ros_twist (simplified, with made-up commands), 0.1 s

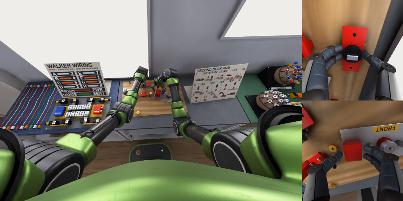R 595 -109 796, 0 -1 -100, -31 -95 0, 50, tips 0 -33 145, 12 33 147, -12 34 146. L 720 15 752, 0 0 -100, 100 1 0, 43, tips 0 30 145, 12 -30 146, -12 -30 147. Base. Camera 101 -6 1523, 49 -4 -87, -8 -100 0

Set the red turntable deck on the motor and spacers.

right_twist: {linear: {x: 0.000, y: 0.001, z: 0.047}, angular: {x: 0.00, y: 0.00, z: 0.00}}
right_gripper: {position: 0.057}
right_thumb: {thumb_x: 0.000, thumb_y: 0.000, thumb_z: 0.000}
right_index: {index_x: 0.000, index_y: 0.000, index_z: 0.000}
right_middle: {middle_x: 0.000, middle_y: 0.000, middle_z: 0.000}
left_twist: {linear: {x: 0.000, y: 0.000, z: 0.000}, angular: {x: 0.00, y: 0.00, z: 0.00}}
left_gripper: {position: 0.028}
left_thumb: {thumb_x: 0.000, thumb_y: 0.000, thumb_z: 0.000}
left_index: {index_x: 0.000, index_y: 0.000, index_z: 0.000}
left_middle: {middle_x: 0.000, middle_y: 0.000, middle_z: 0.000}
cmd_vel: {linear: {x: 0.000, y: 0.000}, angular: {z: 0.00}}
